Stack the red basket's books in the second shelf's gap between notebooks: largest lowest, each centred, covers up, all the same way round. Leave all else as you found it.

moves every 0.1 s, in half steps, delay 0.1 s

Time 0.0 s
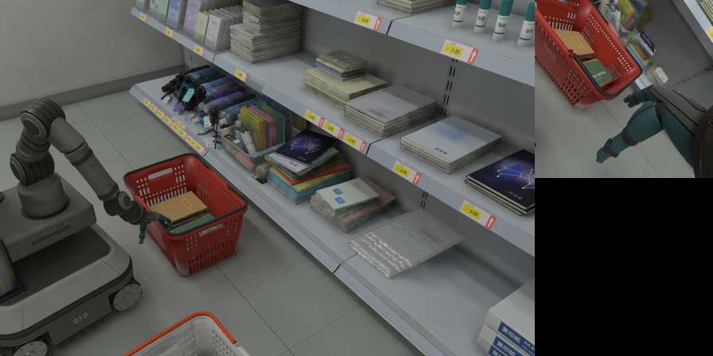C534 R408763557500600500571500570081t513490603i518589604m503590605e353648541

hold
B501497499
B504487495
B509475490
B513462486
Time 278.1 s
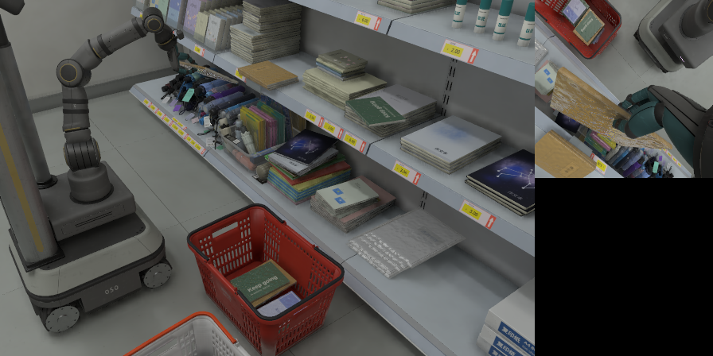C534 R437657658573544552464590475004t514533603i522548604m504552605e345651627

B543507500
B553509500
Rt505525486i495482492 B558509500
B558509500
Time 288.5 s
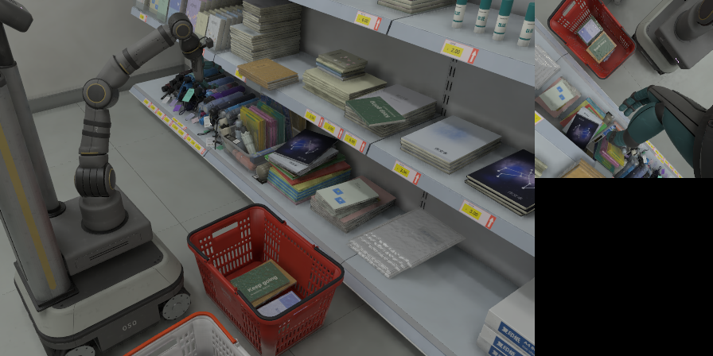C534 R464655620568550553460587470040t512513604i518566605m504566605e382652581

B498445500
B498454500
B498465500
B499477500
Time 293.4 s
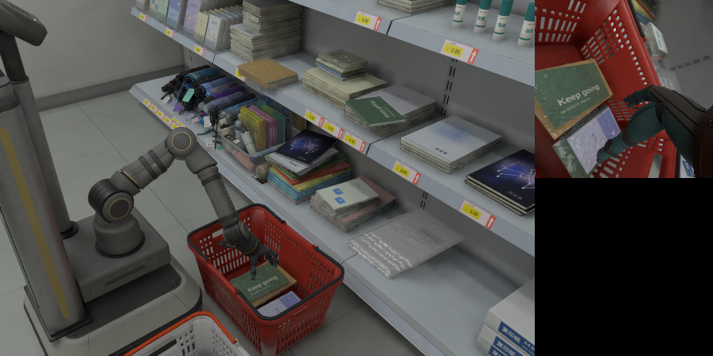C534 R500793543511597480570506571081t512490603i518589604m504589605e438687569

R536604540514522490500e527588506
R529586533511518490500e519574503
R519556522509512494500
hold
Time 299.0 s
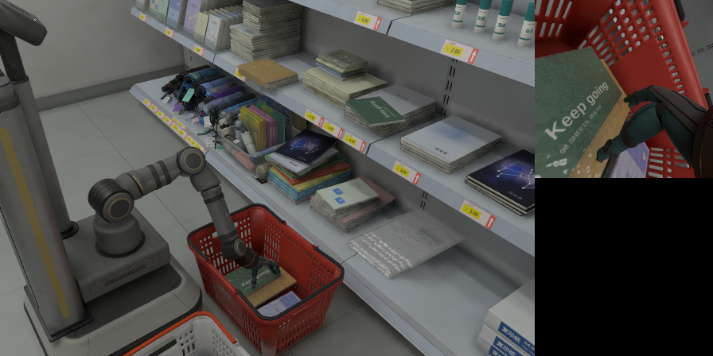C534 R497813558514598484571502571074t513498604i518584605m503584605e439703574

R469488542484426514500t499512500i500488500m500489500
R466488542483422515500t499505500i500489500m500488500
R465488544483422515500t500504500i500496500m500495500
R466486542483422515500i500496500m500495500
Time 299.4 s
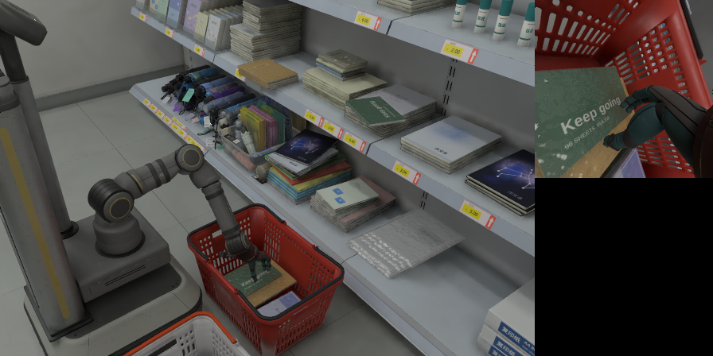C534 R493811563514597481541512590051t512508605i518571606m503572606e437701576

R466486542483422515500t500508500i500497500m500499500e481502521
R467486540483422515500t500501500i500498500m500498500e479510525
R466488542483422515500t500507499i500495499m500497499
R464488541481422514500t500498500i500500499m500499500
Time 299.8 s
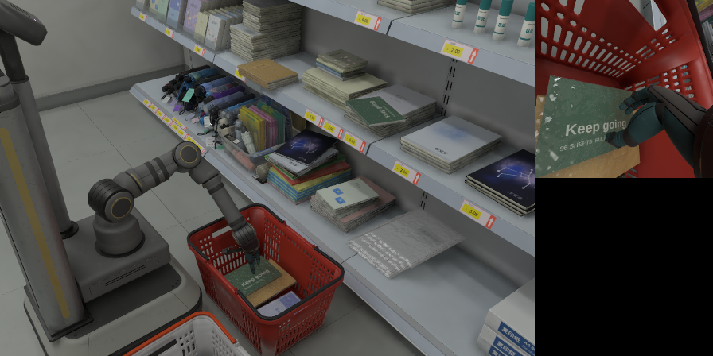C534 R488809570516596478499522597044t513512605i518568606m503570605e434702580

R464488541481422514500i500501500
R466486542481422514500
R468488539484426514500
R477490528488448511500
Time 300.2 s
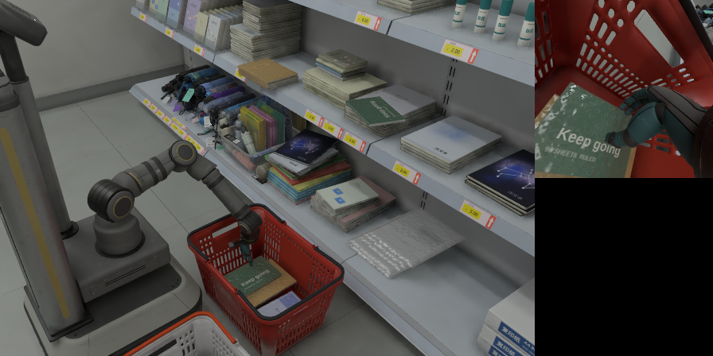C534 R482807577518595476457530585045t513511605i518568605m503569605e430704584

R486494515494470506500
R494498506498488503500
hold
hold
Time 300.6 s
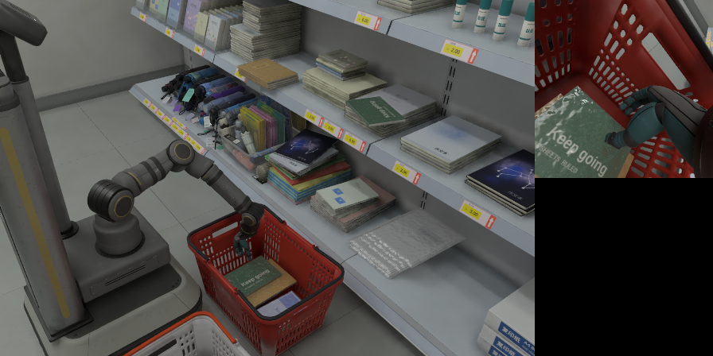C534 R480806579519595476441531574045t513511605i518568605m503569605e429704585

hold
R498520499500500500500
R498540496500498500500
R496560495495498497500
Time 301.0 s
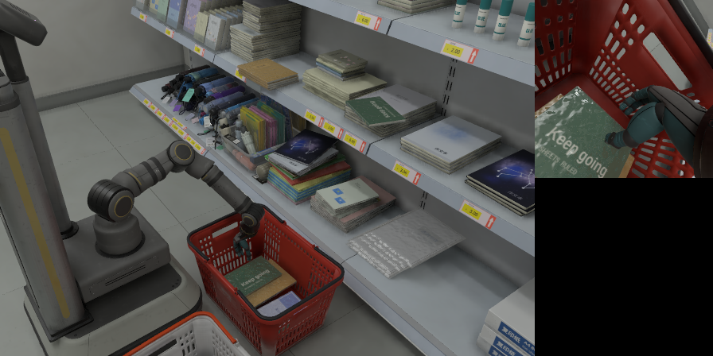C534 R479810579519595475441531574045t513511605i518568605m503569605e430706584

R496568495491498492500
R498562496484498485500
R499552497477498480500t500501500i500498500m500498500
R501538498470500476500t500505500i500497500
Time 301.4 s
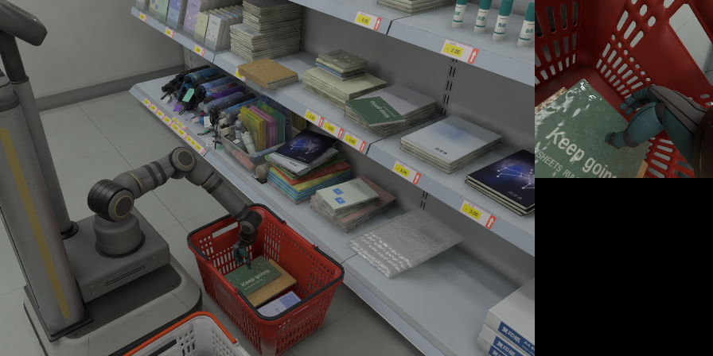C534 R479820578527591467443542570044t513511605i518568605m503568606e428712586

R502528497465500473500t500502500i500498500m500498500
R503518495465500470500t500502500i500498500m500498500
R505514492463500469500t501508499i500494499m500496499
R509508489463500469500t500504500i500495500m500495500
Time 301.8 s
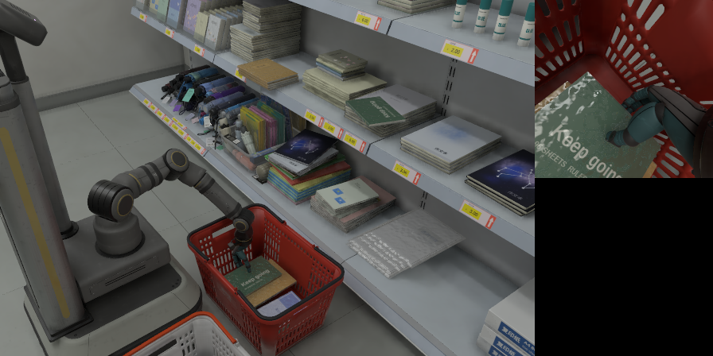C534 R480822577538579453450561561037t513515605i518564605m503565605e420717591

R510504488463500469500t500503500i500498500m500498500
R507496493470500476500t500504499i500499500m500499500
R503490499480500483500t500506499i500496500m500497500
R500484504488500490500t500507498i500495499m500497499
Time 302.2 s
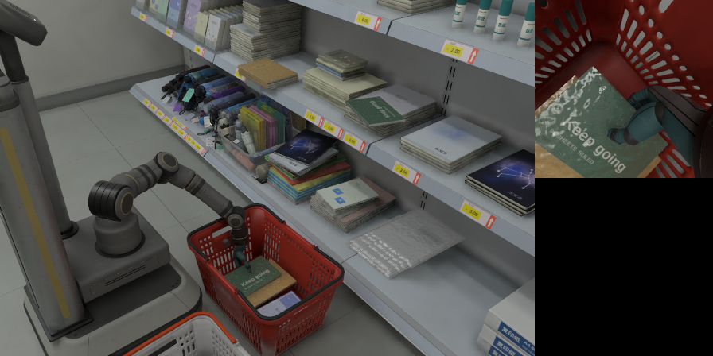C534 R482822575549563440460578549027t513521604i518560605m503561605e411722594

R498480503491500492500t500507499i500495499m500496499
R498478503491500492500t500500501i500502500m500496500
R499476502491500492500t500500502i500503501m500494501
R499476502491500492500t500500501m500496501
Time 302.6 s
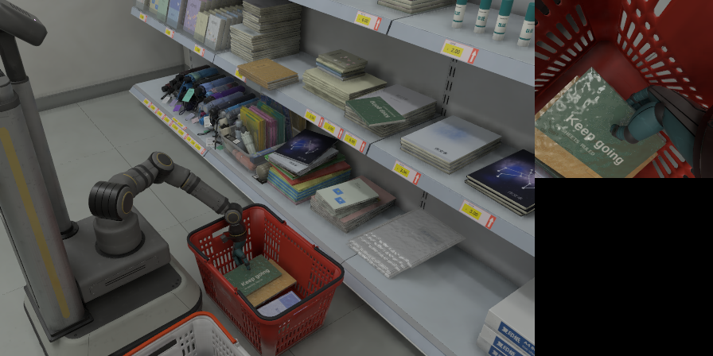C534 R482819576551558437464581545022t513524604i518560605m503557605e407722596

R500478500492500495500t500503500i500501500m500498500
R500484500t500502499i500498500
R500490500497500498500t501508498i500494499m500496498
Rt501515495i499489497m500494497
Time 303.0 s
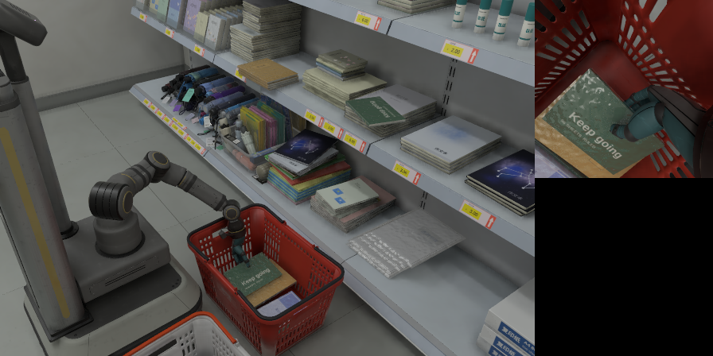C534 R482816575553555435466584542017t513527604i518558605m503556605e405722597

Rt501514495
Rt501510496i500494498m500495498
Rt501509496i500493498m501495498
Rt501511496i500492498m501493498
hold
Ri500491498m500492498
